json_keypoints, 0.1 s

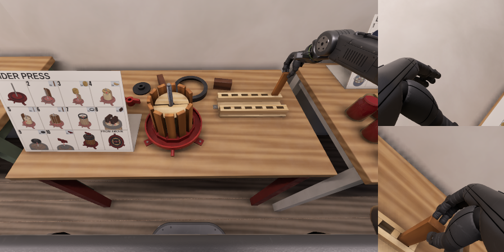R 692 -406 162, 0 1 -100, 100 1 0, 18, tips 13 23 104, 20 54 106, 5 55 105, -8 34 55, -18 33 50. L 451 404 420, 55 -27 -79, -71 34 -62, 81, tips 13 10 103, 18 -89 104, 3 -90 105, -11 -90 102, -24 -88 86. Base. Head 0 54. Camera 126 0 584, 58 0 -82, 0 -100 0
{"right": {"points": [692.2, -406.8, 281.5, 673.3, -406.3, 161.5, 711.6, -406.0, 161.5], "thumb": [13.0, 23.5, 104.5], "index": [19.5, 53.9, 105.6], "middle": [5.4, 54.9, 105.2], "ring": [-8.4, 33.6, 55.1], "little": [-18.2, 33.0, 49.9]}, "left": {"points": [384.0, 435.9, 514.1, 414.7, 420.9, 388.6, 486.4, 386.9, 450.5], "thumb": [12.6, 10.3, 103.3], "index": [17.7, -89.0, 104.3], "middle": [3.4, -89.5, 105.3], "ring": [-10.5, -90.1, 102.1], "little": [-23.7, -87.9, 85.7]}, "base": [0.0, 0.0, 0.000], "head": [-0.002, 0.950]}

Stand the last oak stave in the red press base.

{"right": {"points": [692.9, -405.9, 271.5, 678.5, -405.9, 151.4, 708.6, -405.7, 151.6], "thumb": [13.0, 27.3, 104.5], "index": [19.5, 48.0, 105.7], "middle": [5.4, 50.0, 105.2], "ring": [-8.5, 33.8, 54.6], "little": [-17.8, 33.0, 49.2]}, "left": {"points": [384.2, 435.7, 514.1, 414.9, 420.7, 388.6, 486.6, 386.7, 450.5]}, "base": [-0.1, -0.1, 0.000]}
